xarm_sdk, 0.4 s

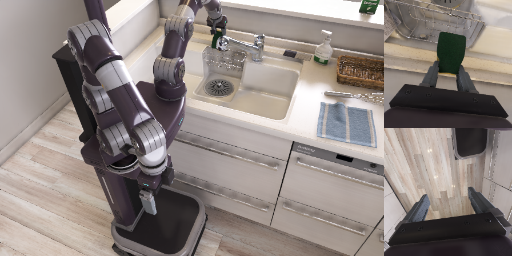R 265 -315 1051, 0 0 -100, 0 100 0, 94. L 64 796 926, 1 48 -88, -100 4 1, 43. Base. Camera 556 -720 1781, -29 65 -71, 93 38 -4
right.set_servo_cartesian([264.9, -315.4, 1051.2, -180.0, 0.0, -180.0])
right.set_gripper_position(850)
left.set_servo_cartesian([64.0, 796.0, 926.2, 179.5, 28.5, -92.3])
left.set_gripper_position(391)
base.move(0.0, 0.0, 0.0)

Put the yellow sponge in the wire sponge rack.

right.set_servo_cartesian([264.8, -315.4, 1051.2, -180.0, -0.1, -180.0])
left.set_servo_cartesian([62.9, 791.1, 899.2, 179.5, 28.5, -92.3])
left.set_gripper_position(377)
base.move(-0.2, 0.0, 0.0)
